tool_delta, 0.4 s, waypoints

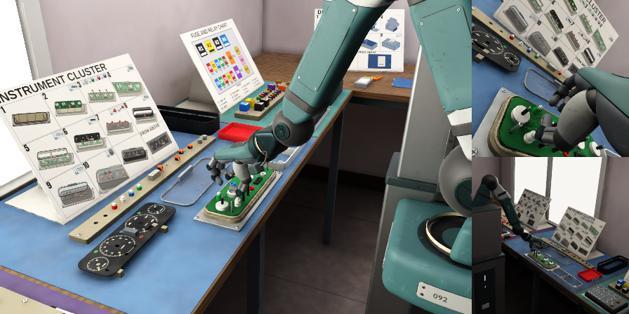R -25 465 810, -15 98 13, -76 -20 62, 9, tips 18 30 106, 18 64 108, 7 44 74. Base. Camera 514, 0 43 90, 100 1 0

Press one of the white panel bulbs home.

R500497518499500500499t500500501i500499500m500500500 B500500500
